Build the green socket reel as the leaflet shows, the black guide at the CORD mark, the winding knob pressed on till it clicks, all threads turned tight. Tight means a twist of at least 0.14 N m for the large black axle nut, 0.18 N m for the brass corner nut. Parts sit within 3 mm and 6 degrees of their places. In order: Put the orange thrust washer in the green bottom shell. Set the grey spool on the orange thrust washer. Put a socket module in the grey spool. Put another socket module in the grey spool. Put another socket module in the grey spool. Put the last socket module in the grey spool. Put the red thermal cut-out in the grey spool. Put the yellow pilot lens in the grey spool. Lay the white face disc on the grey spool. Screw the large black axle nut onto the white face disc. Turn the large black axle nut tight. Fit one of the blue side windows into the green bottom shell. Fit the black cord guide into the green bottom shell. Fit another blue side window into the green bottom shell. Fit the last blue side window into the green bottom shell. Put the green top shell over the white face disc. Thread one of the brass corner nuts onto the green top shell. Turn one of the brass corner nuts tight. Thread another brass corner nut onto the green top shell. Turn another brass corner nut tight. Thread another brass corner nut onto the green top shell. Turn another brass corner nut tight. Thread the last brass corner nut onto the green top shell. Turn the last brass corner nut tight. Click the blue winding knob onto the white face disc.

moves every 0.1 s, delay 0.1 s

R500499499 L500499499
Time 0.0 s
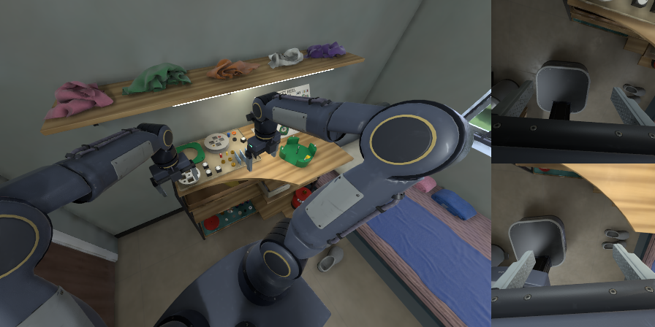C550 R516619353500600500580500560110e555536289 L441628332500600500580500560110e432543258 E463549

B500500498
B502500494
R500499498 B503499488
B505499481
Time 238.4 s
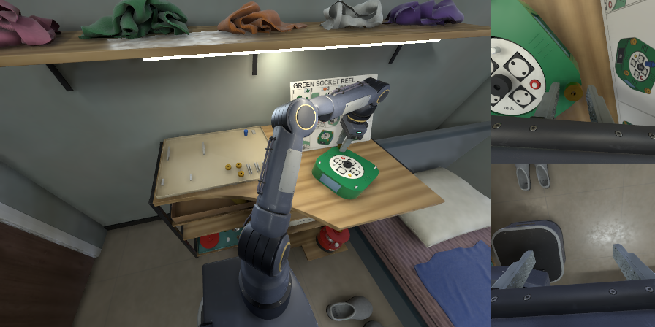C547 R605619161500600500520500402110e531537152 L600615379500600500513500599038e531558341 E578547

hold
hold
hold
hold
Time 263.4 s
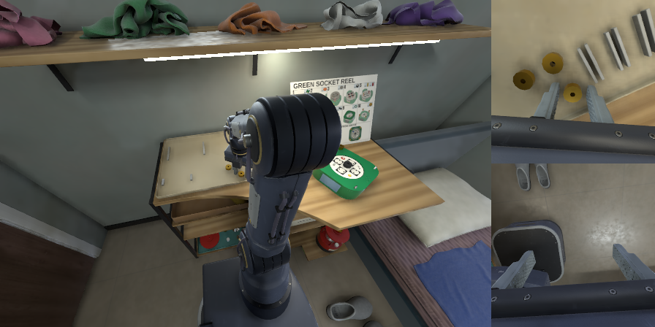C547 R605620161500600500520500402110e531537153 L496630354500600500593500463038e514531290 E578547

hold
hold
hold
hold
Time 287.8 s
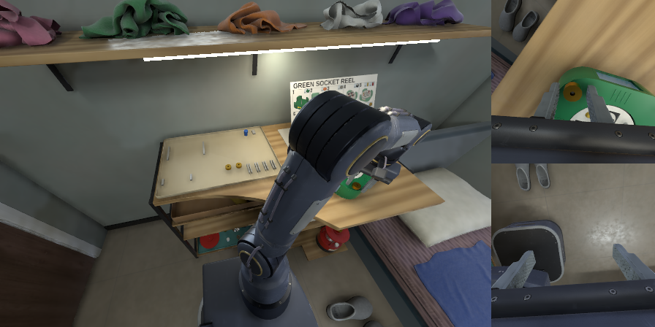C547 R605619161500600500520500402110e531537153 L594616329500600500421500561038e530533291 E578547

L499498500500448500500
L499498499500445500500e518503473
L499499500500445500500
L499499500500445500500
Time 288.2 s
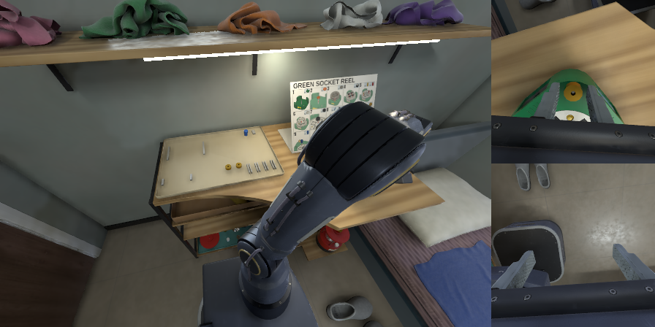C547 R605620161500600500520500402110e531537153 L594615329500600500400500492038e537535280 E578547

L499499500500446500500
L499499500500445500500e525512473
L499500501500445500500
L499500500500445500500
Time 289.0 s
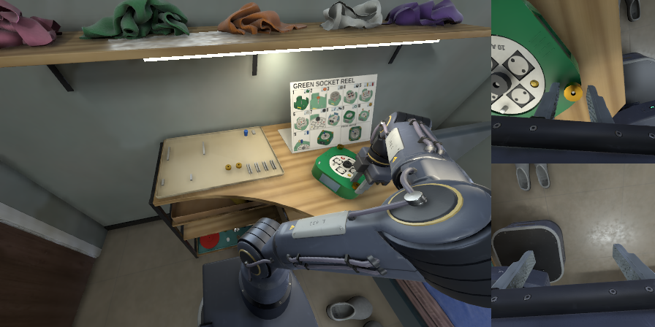C547 R605620161500600500520500402110e531537153 L594615329500600500510500401038e556547261 E578547

L499500500499446500500e521519488
L499500500499445500500e512511495
L498500501500445500500e503503499
L499499500500445500500e500500500
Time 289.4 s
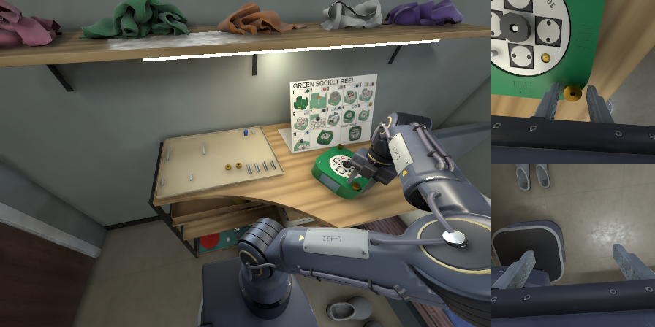C547 R605620161500600500520500402110e531537153 L594615329500600500577499436038e562552258 E578547

L499499500500444500500e500499501
L499500500499445500500e500499501
L499500500499446500500e500500501
L499500500500445500500e500500501
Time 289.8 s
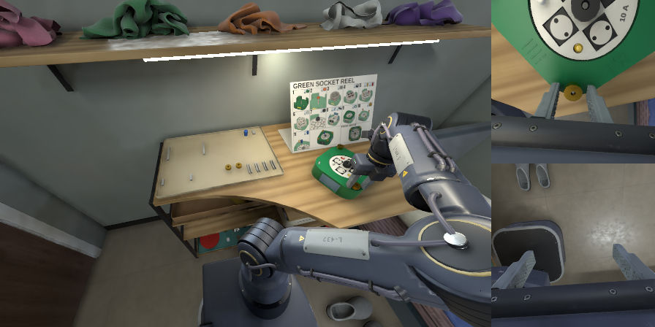C547 R605620161500600500520500402110e531537153 L594615329500600500600500509038e562552258 E578547

L499499501500444500500e500500500
L499500500500445500500e500500501
L499500500500446500500e500500501
L500499500500445500500e500500500
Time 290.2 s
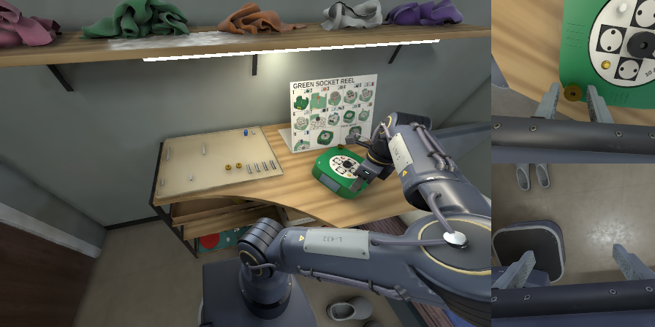C547 R605620161500600500520500402110e531537153 L594615329500600500563500578038e562552258 E578547

L499499501500445500500e501500501
L499500501500449500500e500500500
L499500500500467500500
hold
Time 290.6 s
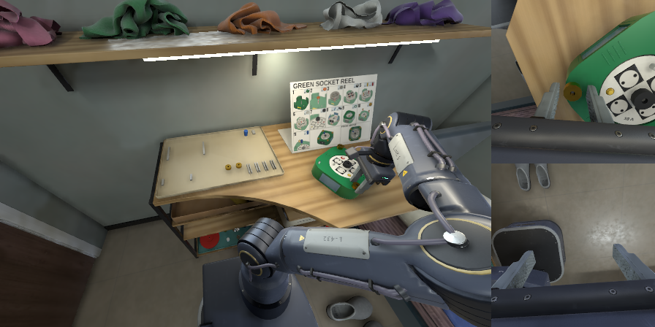C547 R605620161500600500520500402110e531537153 L594615329500600500494500600038e562552258 E578547

hold
L499499500500500500462
hold
hold
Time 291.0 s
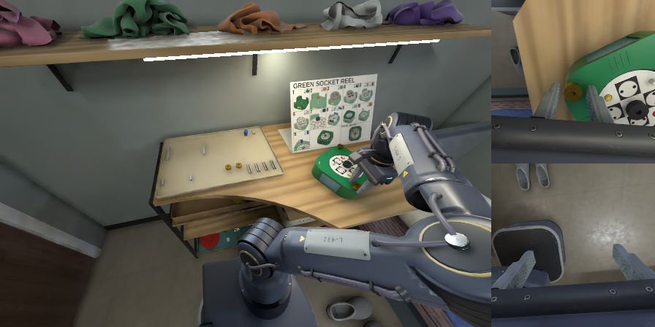C547 R605620161500600500520500402110e531537153 L594615329500600500489500599037e562552258 E578547

L499500501
hold
hold
L499500501500504500500
L499501501500522500500
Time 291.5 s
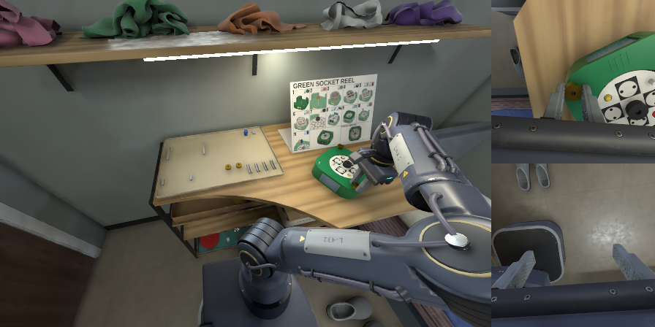C547 R605620161500600500520500402110e531537153 L594615329500600500489500599023e562552258 E578547

L499501501500542500500
L499501501500554499500
L499502501500556499500
L499502501500555499500
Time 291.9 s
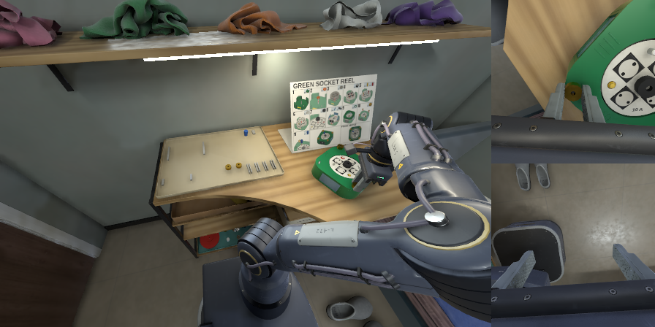C547 R605620161500600500520500402110e531537153 L594615329500600500547500588023e553544264 E578547

L499502501500555500500
L499502501500556500500
L499502501500555500500
L499502501499555500500
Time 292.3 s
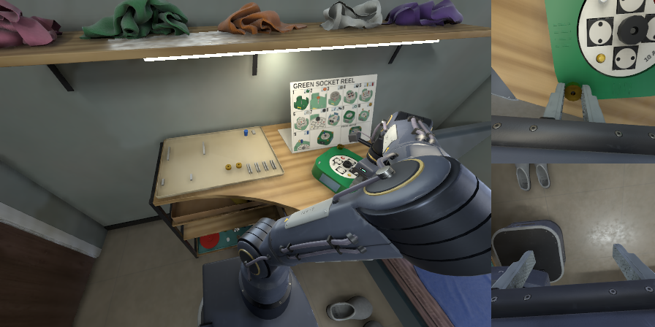C547 R605620161500600500520500402110e531537153 L594615329500600500596500529023e543537273 E578547

L499502501499555500500
L499502501500556500500
L499502501500556499500
L499502501500555499500
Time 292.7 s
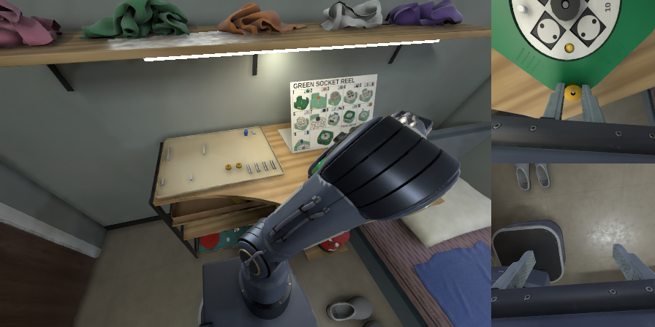C547 R605620161500600500520500402110e531537153 L594615329500600500588500452023e535534284 E578547

L499502501500555500500e490498515
L499502501500554500500e497499506
L499502501500555500500e500500502
L499502501500555500500e501500500
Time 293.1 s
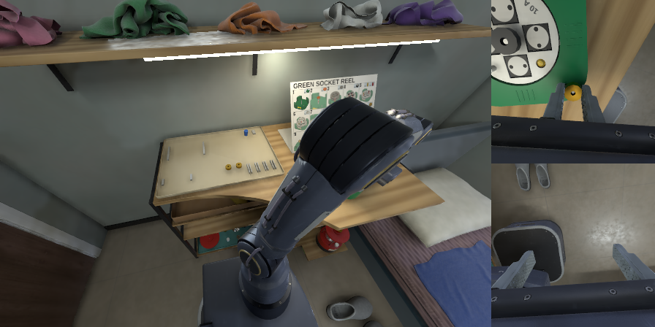C547 R605620161500600500520500402110e531537153 L594615329500600500529500404023e532533288 E578547

L499502501500556500500e500500501
L499502501500555500500e501500500
L499502501500555500500e502501498
L499502501500555500500e501500500
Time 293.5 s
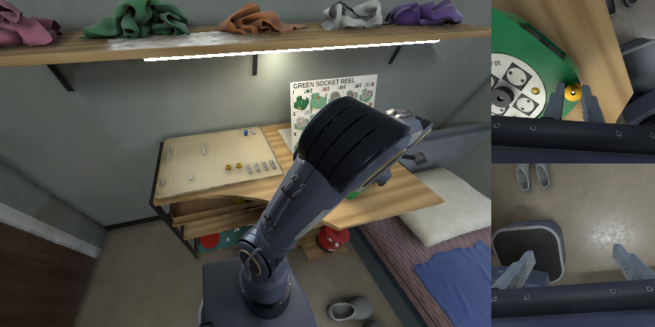C547 R605620161500600500520500402110e531537153 L594615329500600500451500413023e532533288 E578547

L499502501500555500500e500500501
L499502501500555500500e500500502
L499502501500555500500e500500501
L499502501500555500500e501500499
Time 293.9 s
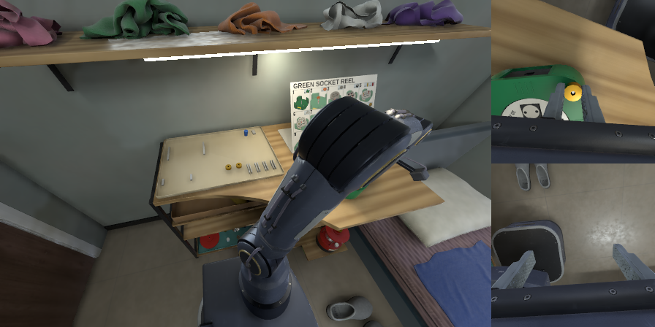C547 R605620161500600500520500402110e531537153 L594615329500600500404500472023e532533288 E578547

L499502501500556500500
L499502501500556500500e494500512
L499502501500551500500e496500509
L499502501500533500500
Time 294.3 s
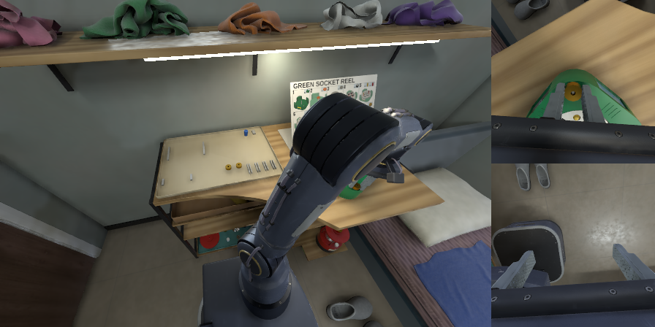C547 R605620161500600500520500402110e531537153 L594615329500600500413500549023e530533291 E578547

hold
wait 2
L499502501500500500515
hold
hold
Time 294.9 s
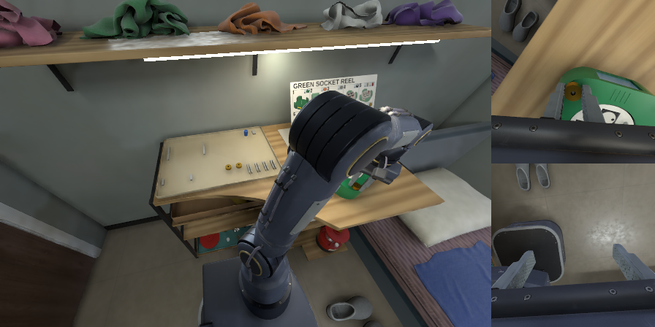C547 R605620161500600500520500402110e531537153 L594616329500600500424500565023e529533292 E578547

hold
hold
hold
L499499499499488500500
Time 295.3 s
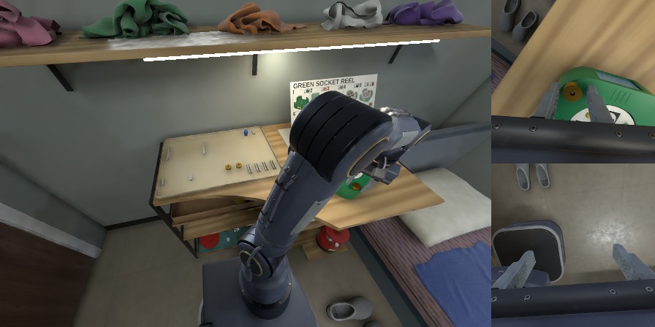C547 R605620161500600500520500402110e531537153 L594616329500600500424500565038e529533292 E578547

L499499500499468500500
L499498500500452500500
L499498500501445500500
L499498500500445500500e519505471
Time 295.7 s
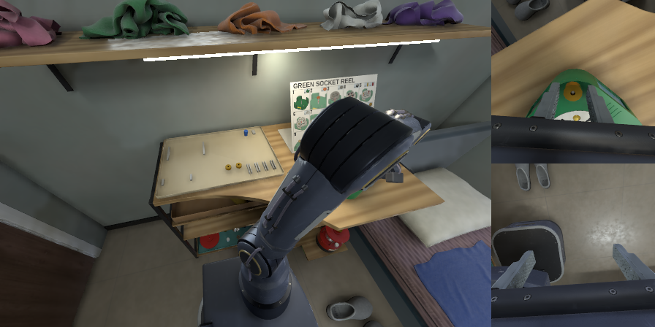C547 R605620161500600500520500402110e531537153 L594616329500600500401500511038e534534285 E578547

L499499500500446500500
L499499500500446500500
L499500500500445500500
L499500500500445500500
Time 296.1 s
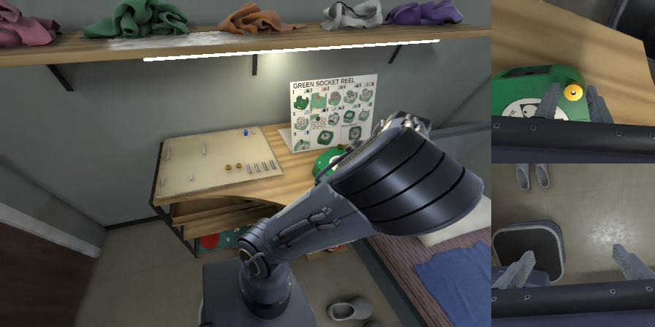C547 R605619161500600500520500402110e531537153 L594615329501600500422500437038e542537273 E578547

L499500500500446500500e526515476
L499500500500446500500
L499500500499446500500e527519480
L499500500499445500500
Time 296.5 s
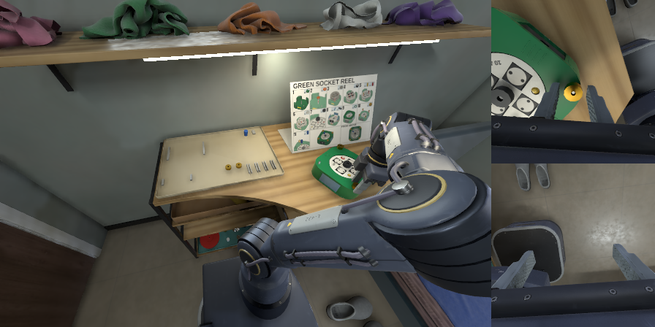C547 R605620161500600500520500402110e531537153 L594616329500600500490500401038e553544264 E578547

L499499501500446500500
L499499500500446500500
L499500500499446500500e516515492
L499500500499446500500e509507497
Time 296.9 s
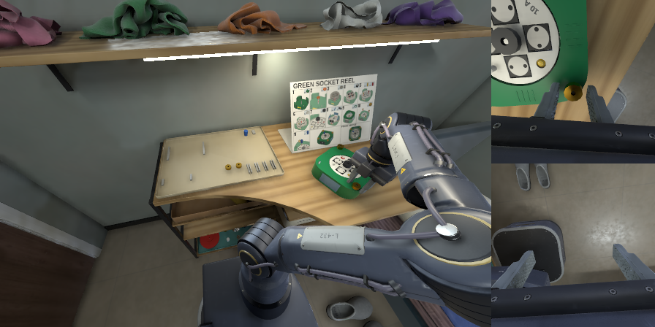C547 R605620161500600500520500402110e531537153 L594615329500600500562499422038e561551258 E578547

L499500501500445500500e503502500
L499500501500446500500e500499501
L499500500500445500500e500500501
L499499500500446500500e500500501
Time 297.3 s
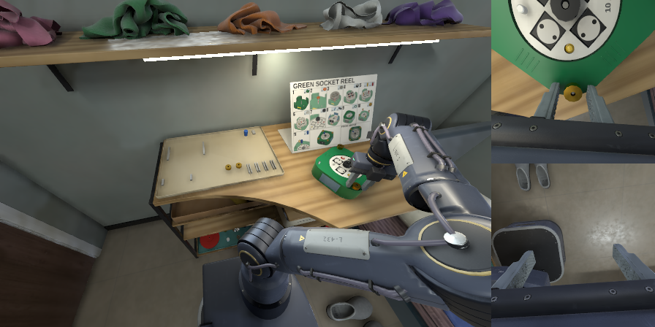C547 R605620161500600500520500402110e531537153 L594616329500600500599500489038e562552258 E578547

L499499500500445500500e500500501
L499499500499445500500e500500501
L499500500499444500500e500499501
L499500501500446500500e500500500
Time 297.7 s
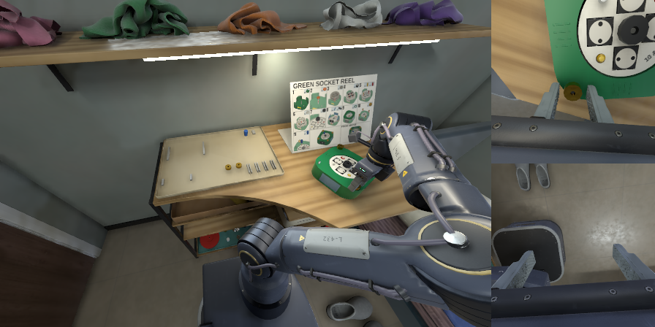C547 R605620161500600500520500402110e531537153 L594616329500600499577500563038e562552258 E578547

L499500501500446500500e500500500
L499499500500445500500e500500500
L499499500500444500500e499499500
L499500500500457500500e499500500
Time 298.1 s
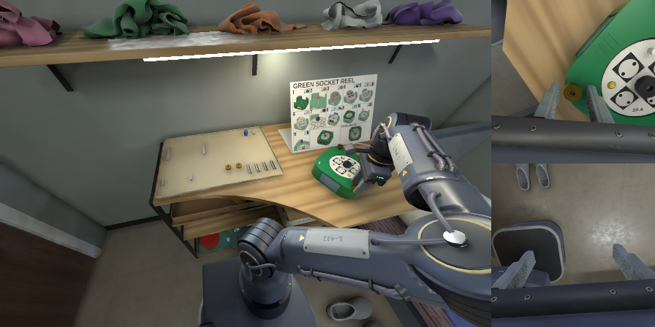C547 R605620161500600500520500402110e531537153 L594616329500600499519501598038e562552258 E578547

L499500500500479500500
L499499500500494500500
hold
L499500500500500500462
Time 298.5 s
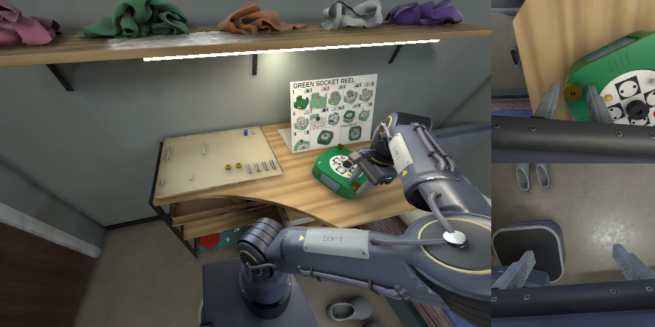C547 R605619161500600500520500402110e531537153 L594615329500600500490500599038e562552258 E578547

hold
hold
hold
hold
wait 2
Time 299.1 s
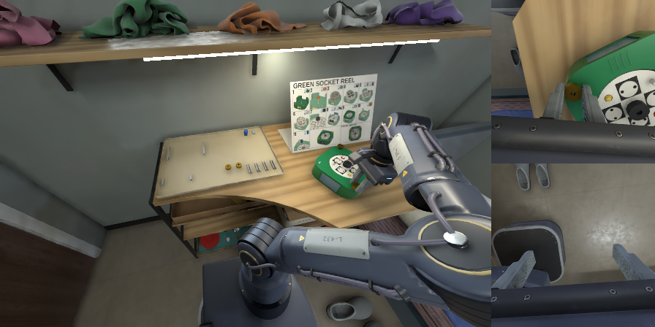C547 R605619161500600500520500402110e531537153 L594615329500600500490500599023e562552258 E578547

hold
L499500501500513500500
L499500501500535500500
L499500501500551499500
L499501501500556499500
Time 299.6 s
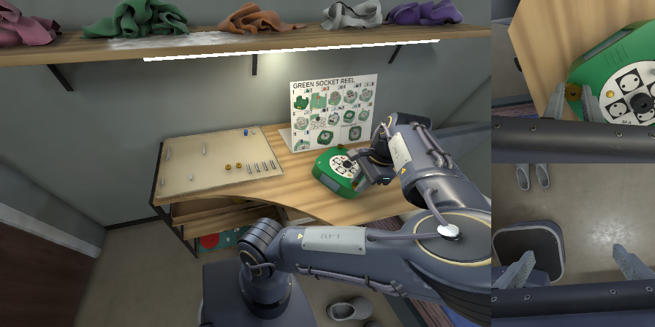C547 R605619161500600500520500402110e531537153 L594615329500600500521500598023e556547261 E578547

L499501501500558499500
L499502501500558500500
L499502501500557500500
L499502501500558500500
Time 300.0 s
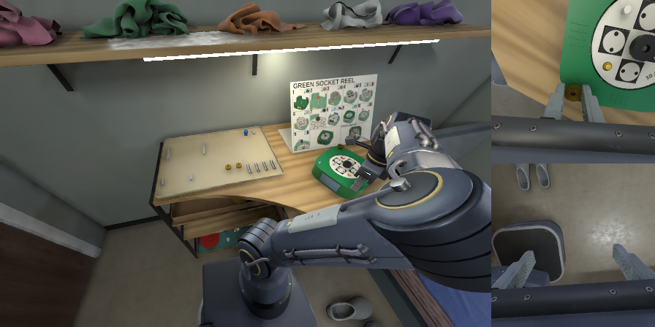C547 R605620161500600500520500402110e531537153 L594616329500600500587500550023e546539270 E578547

L499502501499557500500
L499502501499557500500
L499502501500557499500
L499502501500557499500
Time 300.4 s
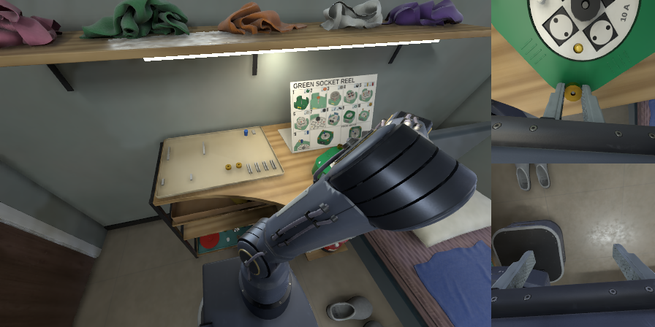C547 R605619161500600500520500402110e531537153 L594616329500600500596500471023e536534281 E578547

L499502501500545500500
L499501501500523500500
hold
hold
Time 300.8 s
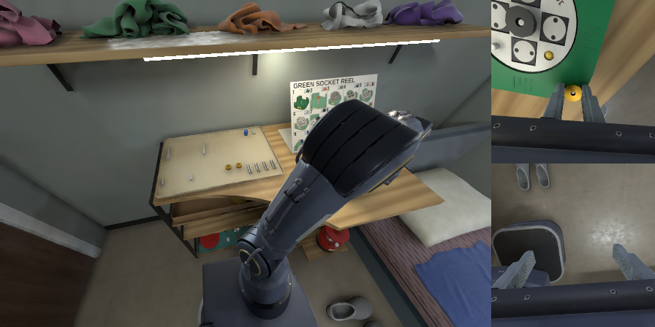C547 R605619161500600500520500402110e531537153 L594616329500600500568500427023e532533287 E578547

L499501501499499500515
hold
hold
L499501500
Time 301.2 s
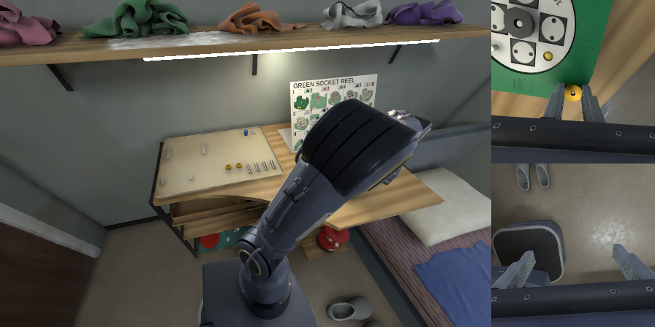C547 R605619161500600500520500402110e531537153 L594616329500600499568500427034e533534287 E578547

L499500499500496500500
L499499500500477500500
L499499500500456500500e513502481
L499498500500446500500
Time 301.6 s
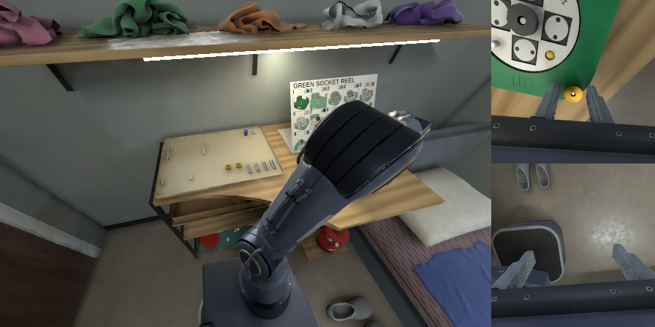C547 R605619161500600500520500402110e531537153 L594616329500600499582500443038e536534282 E578547

L499499500500448500500
L499499500500466500500
L499499500500487500500
hold
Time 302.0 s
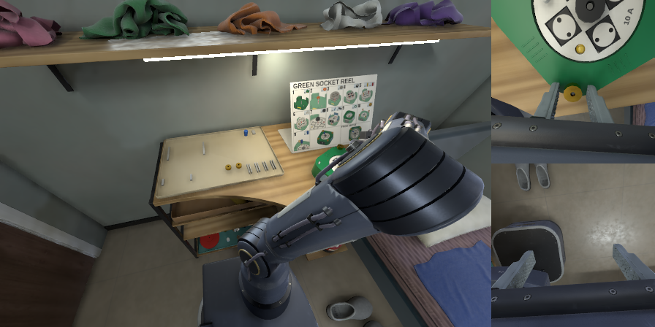C547 R605620161500600500520500402110e531537153 L594616329500600499600500499038e541536276 E578547

L499500500500500500462
hold
hold
hold
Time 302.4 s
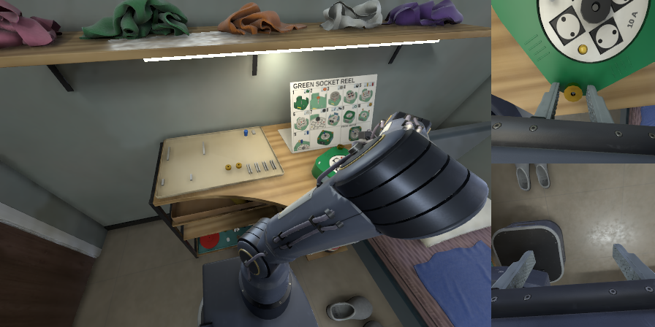C547 R605620161500600500520500402110e531537153 L594616329500600499600500500024e541536275 E578547

hold
hold
L499499500500504500500
L499500500500521500500
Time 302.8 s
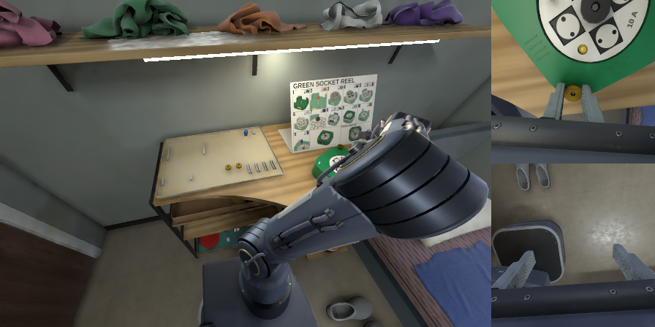C547 R605620161500600500520500402110e531537153 L594616329500600499600500498023e541536276 E578547

L499500500500540500500
L499501500500550499500
L499501500500553499500
L499501500500552500500
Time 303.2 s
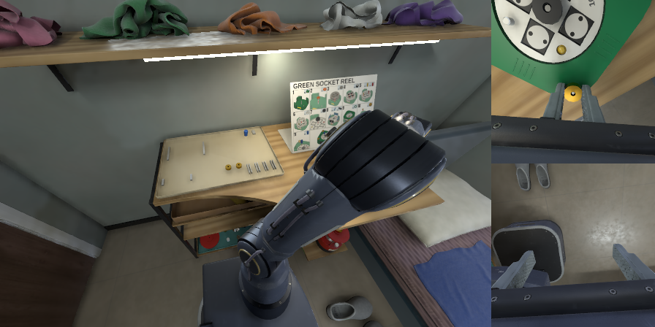C547 R605620161500600500520500402110e531537153 L594616329500600500579500439023e534534284 E578547

L499502500500553500500e492499514
L499502500500553500500e498500504
L499503500500553500500e501501500
L499503501500552500500e502501500
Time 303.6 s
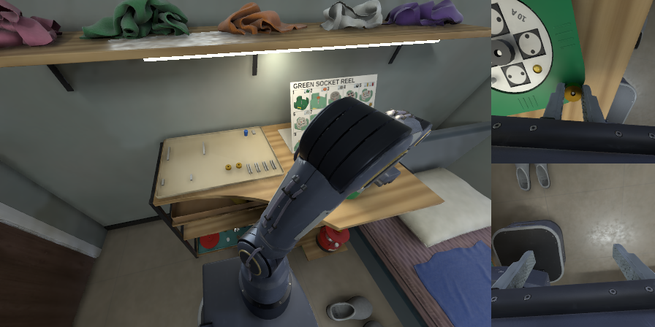C547 R605620161500600500520500402110e531537153 L594616329500600500515500401023e532533288 E578547

L499504501500553500500e502501499
L499504501500553500500e502500499
L499504501500552500500e503500498
L499505501500553500500e501500500
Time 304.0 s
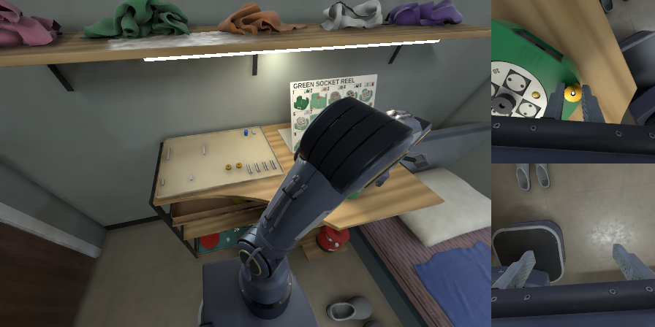C547 R605620161500600500520500402110e531537153 L594616329500600500443500418023e532533288 E578547

L499505501500549500500e501501501
L499505501500533500500e500501502
Le501500501
hold
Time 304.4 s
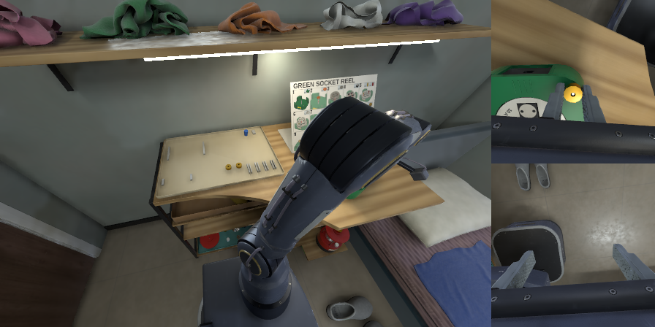C547 R605620161500600500520500402110e531537153 L594616329500600500413500451024e532533288 E578547

L499504501500501500500
L499503501
L499502501
L499500501500501500514
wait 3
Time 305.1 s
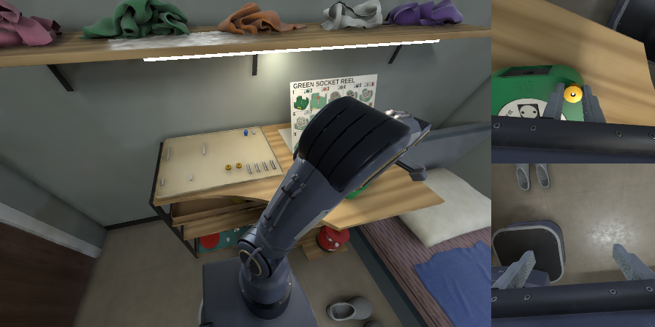C547 R605620161500600500520500402110e531537153 L594616329500600500412500452025e532533288 E578547

hold
hold
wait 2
L499492500
L496484501500498500500
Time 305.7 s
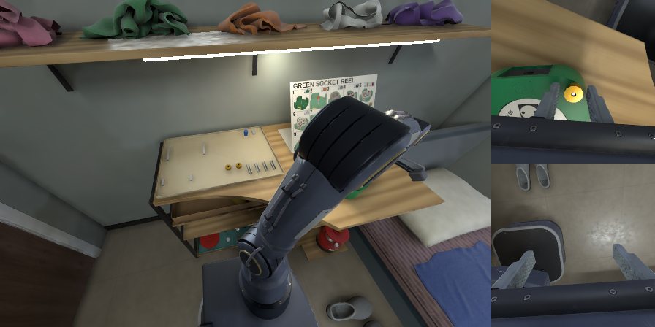C547 R605620161500600500520500402110e531537153 L594616329500600500412500453038e532533288 E578547

L483484506500490500500
L467490512500481500500
L455496516500475500500e465496504
L451499517500472500500e471497493
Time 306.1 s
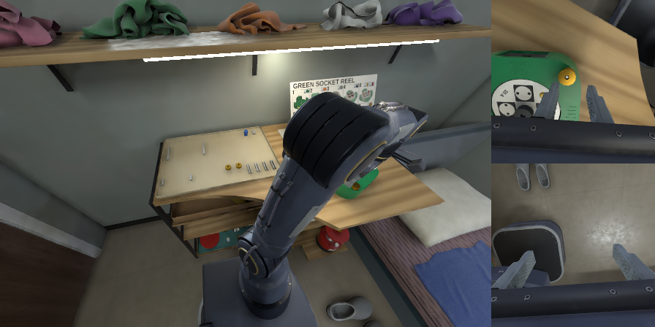C547 R605620161500600500520500402110e531537153 L585611333500600500422500437038e521532290 E578547

L449501518500470500500e485498479
L447500519500469500500e497499471
L447500518500470501500e505500472
L448500518500470501500e509501478
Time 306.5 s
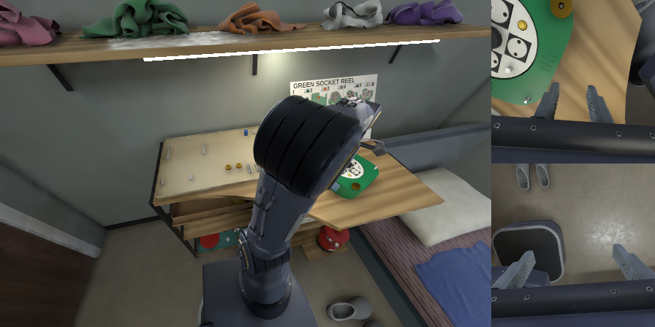C547 R605619161500600500520500402110e531537153 L564611340501600499455500411038e517531280 E578547

L448500519500470501500e511501484
L446500520500469500500e512502491
L447500519500469500500e512502498
L448501519500470501500e512501504
